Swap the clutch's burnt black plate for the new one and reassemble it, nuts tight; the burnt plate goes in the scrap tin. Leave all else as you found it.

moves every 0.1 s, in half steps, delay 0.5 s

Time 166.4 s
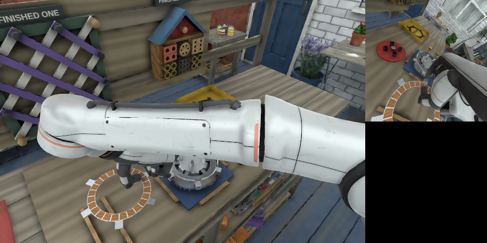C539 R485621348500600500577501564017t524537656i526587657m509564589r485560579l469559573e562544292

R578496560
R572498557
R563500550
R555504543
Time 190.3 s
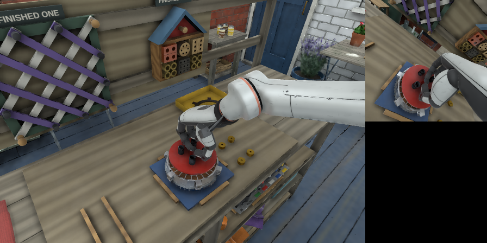C539 R512626371500600498438501578007t525545655i526582657m509564589r486561579l469559573e604532277

R503506500
R503506500
R501504498
R500502500
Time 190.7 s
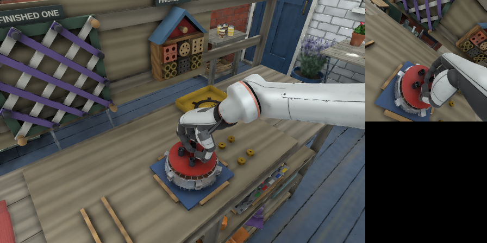C539 R512629371500600498438502578007t525545655i526582657m509564589r486561579l469559573e604532278

R502502501
R503502500
hold
R501500498
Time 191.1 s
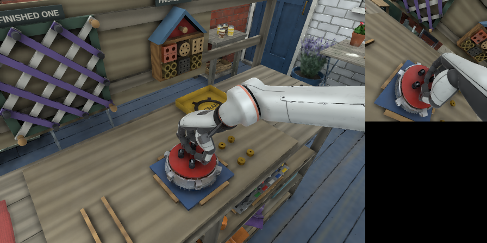C539 R513630371500600498438502578007t525545655i526582657m509564589r486561579l469559573e603532278

R500502500
hold
R503496500
hold
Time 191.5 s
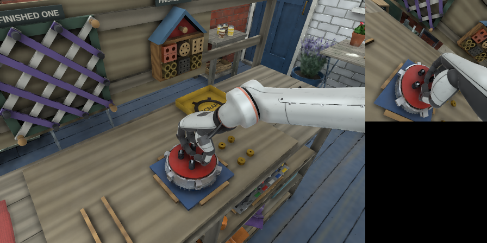C539 R513632371500600498438502578007t525545655i526582657m509564589r486561579l469559573e603532278

hold
hold
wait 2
R501500498t502508497i501492497
Rt500503499i500497499
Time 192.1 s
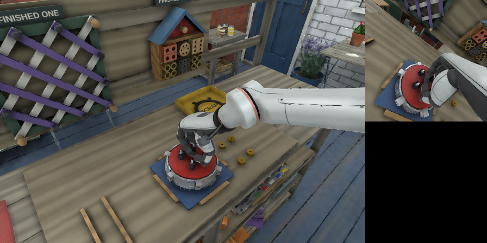C539 R512632371500600498438501578007t525544655i526582658m509564589r486561579l469559573e603532278

Rt500499500i500501500
Rt500499500
Rt500498500i500502500
Rt500498500i500502500
Rt500494500i499507499m500499502r500499502l500499502
Rt500494500i499510499m500499507l501498505
Rt500497500i499507499m500499508r500497508l500498504
Rt500501500i499503500m500499514r500498506l501498508
Rm500500513
R502498501t500502500m500501513r500500503l501499506
Rm500502509r500500503
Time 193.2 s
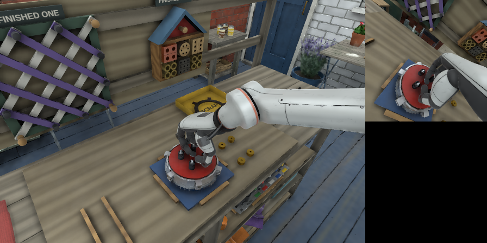C539 R512632371500600498438501578015t524539655i525588657m509563590r486560581l469558574e603532278

Rr500500503
R501500498r500500503
R501492498r500500503
R502480501
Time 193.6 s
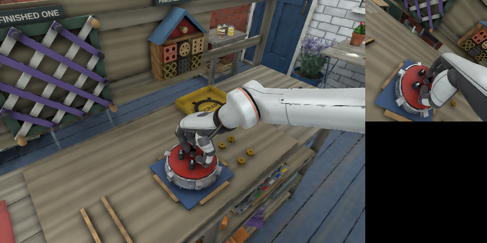C539 R512631371500600499438501578017t524539655i524594657m509561607r486558588l469556582e603532278

R502460501m499500499r500499502
R503444500m500499497
R506434502m500499497
R511438506m500499497
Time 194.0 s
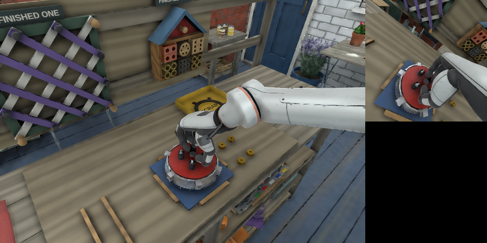C539 R512630371500600498438501578017t524540655i524594657m509563612r486558592l469555584e604532278

R521454515503498500500m500499497
R532474521m500500497
R535492524
R529500521500498500500
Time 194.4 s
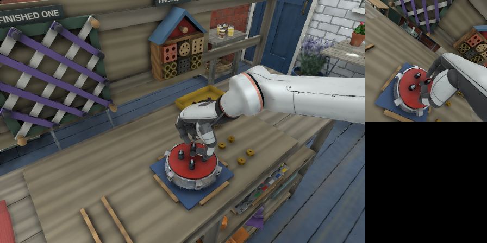C539 R513620371500600498438501578017t524540655i524593657m509562610r486557594l470555584e606532275

R521502515
R515502510
hold
R504500501
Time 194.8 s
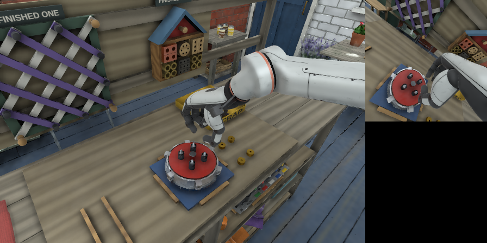C539 R519613376500600500437500578016t524540655i524593657m509562606r486557594l470555584e607533273

hold
hold
hold
hold
